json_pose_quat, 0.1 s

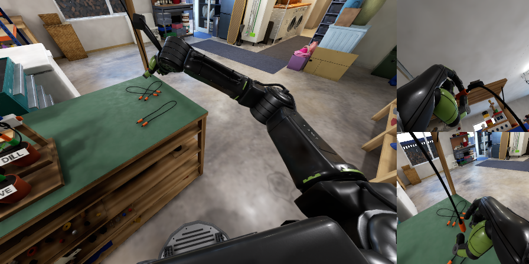R 645 64 268, 37 68 -64, 91 -41 9, 19, tips 17 23 106, 17 71 108, 6 44 74, -10 40 66, -22 39 60. L 663 151 729, 100 -1 -1, -1 0 -100, 0, tips 18 -36 106, 20 -57 108, 6 -45 62, -10 -43 56, -22 -42 51. Base. Camera 101 -15 491, 65 -14 -74, -21 -98 0
{"right": {"position": [0.645, 0.064, 0.268], "rotation": [0.197, -0.748, -0.508, -0.379], "gripper": 0.019, "thumb": [0.017, 0.023, 0.106], "index": [0.017, 0.071, 0.108], "middle": [0.006, 0.044, 0.074], "ring": [-0.010, 0.040, 0.066], "little": [-0.022, 0.039, 0.060]}, "left": {"position": [0.663, 0.151, 0.729], "rotation": [0.495, -0.499, 0.504, -0.502], "gripper": 0.000, "thumb": [0.018, -0.036, 0.106], "index": [0.020, -0.057, 0.108], "middle": [0.006, -0.045, 0.062], "ring": [-0.010, -0.043, 0.056], "little": [-0.022, -0.042, 0.051]}, "base": [0.000, 0.000, 0.000]}

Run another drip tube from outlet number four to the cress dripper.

{"right": {"position": [0.646, 0.067, 0.268], "rotation": [0.197, -0.748, -0.507, -0.380], "gripper": 0.020, "thumb": [0.017, 0.022, 0.107], "ring": [-0.010, 0.040, 0.065], "little": [-0.021, 0.039, 0.060]}, "left": {"position": [0.662, 0.151, 0.729], "thumb": [0.021, -0.050, 0.099], "index": [0.022, -0.042, 0.097], "ring": [-0.011, -0.042, 0.056], "little": [-0.021, -0.042, 0.051]}}
